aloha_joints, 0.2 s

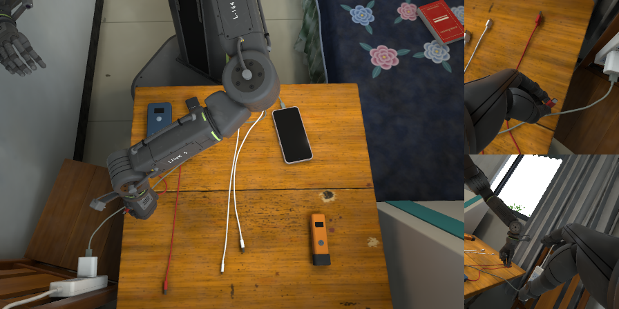R joints 5 30 -14 120 96 -47 -43, 434 -51 864, 18 77 -61, 38 52 77, 81, tips 13 -8 104, 18 85 105, 3 86 106, -11 87 102, -24 85 87. L joints 75 52 -96 83 74 -63 129, 574 287 715, 18 -57 -80, -8 -82 57, 0, tips 13 -34 104, 20 -46 106, 5 -44 104, -9 -35 47, -18 -36 43. Torso joints 604. Base. Camera 575 585 1551, -28 -18 -94, -55 84 0
[1.312, 0.903, -1.677, 1.451, 1.289, -1.108, 2.245, 0.00, 0.013, -0.034, 0.104, 0.020, -0.046, 0.106, 0.005, -0.044, 0.104, -0.009, -0.035, 0.047, -0.018, -0.036, 0.043, 0.092, 0.517, -0.238, 2.096, 1.674, -0.814, -0.749, 1.00, 0.013, -0.008, 0.104, 0.018, 0.085, 0.105, 0.003, 0.086, 0.106, -0.011, 0.087, 0.102, -0.024, 0.085, 0.087, 0.604, 0.000, 0.000, 0.000]

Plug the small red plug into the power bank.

[1.227, 1.013, -1.593, 1.583, 1.441, -0.964, 2.313, 0.00, 0.019, -0.072, 0.078, 0.014, -0.023, 0.093, 0.003, -0.027, 0.093, -0.009, -0.035, 0.047, -0.018, -0.036, 0.043, 0.092, 0.517, -0.238, 2.096, 1.673, -0.814, -0.748, 1.00, 0.013, -0.009, 0.105, 0.018, 0.087, 0.105, 0.003, 0.087, 0.106, -0.011, 0.087, 0.102, -0.024, 0.086, 0.087, 0.604, 0.000, 0.000, 0.000]
